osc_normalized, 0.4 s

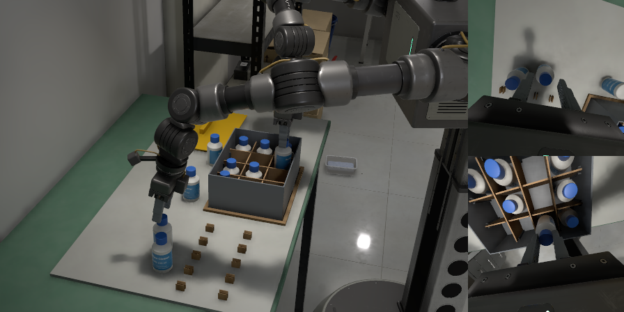R 417 12 1001, 0 0 -100, -30 -95 0, 26. L 735 283 966, 20 -6 -98, -30 -95 0, 49. Base. Camera 620 1438 1824, -4 -85 -52, -100 3 2

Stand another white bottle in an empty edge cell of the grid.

[-0.001, 0.002, -0.247, 0.000, 0.000, 0.000, 0.70, -0.001, 0.001, -0.083, 0.000, 0.000, 0.000, 0.12, 0.000, 0.000, 0.000]
